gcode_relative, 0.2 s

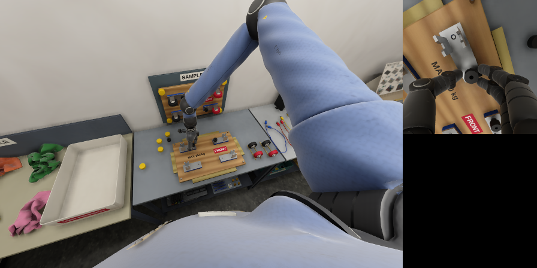R 655 -71 61, 1 0 -100, 91 -41 1, 29, tips 0 -26 176, 15 25 179, -15 26 178. Camera 131 -20 864, 59 -13 -79, -22 -98 0

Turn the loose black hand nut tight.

G91 G1 X0.4 Y-0.2 Z-0.3 A0.1 B0.0 C-0.8 S23.9
M100 (thumb) 0.0 4.3 -0.1
M100 (index) 0.0 -5.9 -1.0
M100 (middle) 0.0 -3.8 0.0
